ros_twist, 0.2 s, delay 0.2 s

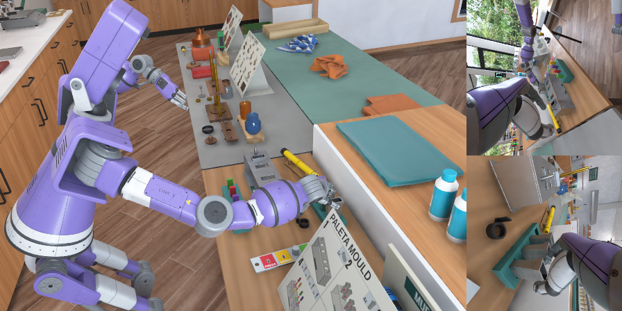R 727 -262 96, 68 -11 -72, 16 99 0, 24, tips 15 19 124, 15 73 126, 6 44 75, -10 40 66. L 415 292 293, 64 0 -77, 0 100 0, 20, tips 15 -23 124, 15 -71 125, 7 -43 74, -10 -40 66. Base. Camera 104 -1106 926, 28 80 -53, 92 -38 -8

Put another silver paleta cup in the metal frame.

right_twist: {linear: {x: 0.000, y: 0.000, z: 0.000}, angular: {x: 0.00, y: 0.00, z: 0.00}}
right_gripper: {position: 0.014}
right_thumb: {thumb_x: 0.000, thumb_y: 0.012, thumb_z: 0.000}
right_index: {index_x: 0.000, index_y: -0.005, index_z: 0.000}
right_middle: {middle_x: 0.000, middle_y: 0.000, middle_z: 0.000}
right_ring: {ring_x: 0.000, ring_y: 0.000, ring_z: 0.000}
left_twist: {linear: {x: 0.000, y: 0.000, z: 0.000}, angular: {x: 0.00, y: 0.00, z: 0.00}}
left_gripper: {position: 0.020}
left_thumb: {thumb_x: 0.000, thumb_y: 0.000, thumb_z: 0.000}
left_index: {index_x: 0.000, index_y: 0.000, index_z: 0.000}
left_middle: {middle_x: 0.000, middle_y: 0.000, middle_z: 0.000}
left_ring: {ring_x: 0.000, ring_y: 0.000, ring_z: 0.000}
cmd_vel: {linear: {x: 0.000, y: 0.000}, angular: {z: 0.00}}
